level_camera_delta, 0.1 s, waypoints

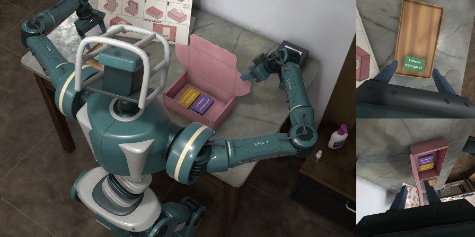R 234 1331 1143, -51 77 37, -60 -1 -80, 44. L -368 1472 1455, 20 96 -18, -66 0 -76, 89. Base. Camera 1569, -1 82 58, 100 1 0

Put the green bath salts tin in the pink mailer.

R500501500501500500500 L500516500501500501500 B499500500
